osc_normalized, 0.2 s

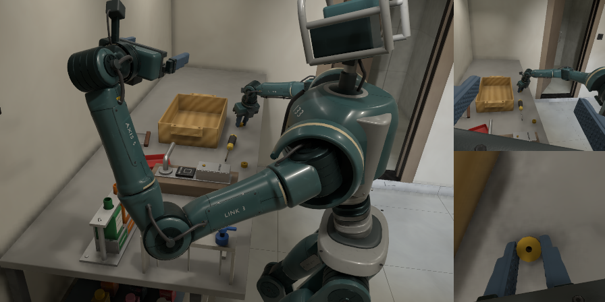R 477 -669 17, 28 -24 -93, -64 -77 1, 26. L 398 226 554, 5 -100 -7, -99 -4 -14, 110. Base. Camera 7 906 748, 28 -83 -47, -94 -35 6

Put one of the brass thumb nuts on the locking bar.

[0.000, -0.001, 0.038, 0.000, 0.000, 0.000, 1.00, 0.000, 0.000, 0.000, 0.000, 0.000, 0.000, -1.00, 0.000, 0.000, 0.000]
